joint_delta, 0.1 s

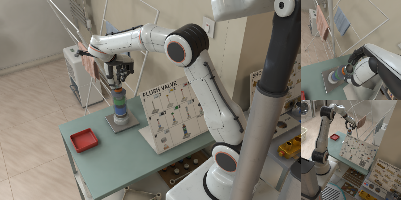R joints -8 28 86 -60 69 72, 732 -23 256, 1 1 -100, 47 -88 0, 52, tips 21 30 177, 34 103 178, 9 103 178, -14 57 94, -31 56 85. Torso joints 587. Base. Camera -233 575 1035, 60 -50 -62, -65 -76 -3

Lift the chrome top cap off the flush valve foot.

R500500500500500500493t500506500i500495500m500495500r500500500l501500500 B500500500
